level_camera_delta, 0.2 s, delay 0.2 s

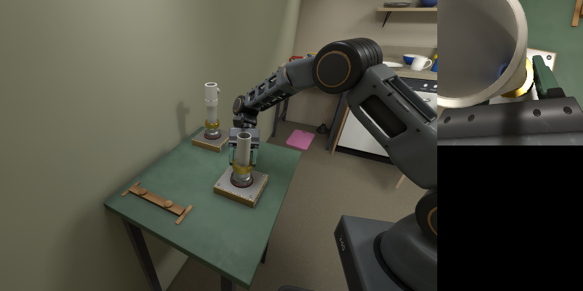R 69 407 525, -10 63 -77, -99 1 14, 60. Camera 513, -1 55 84, 100 1 0

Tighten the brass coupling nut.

R502500498501604501493
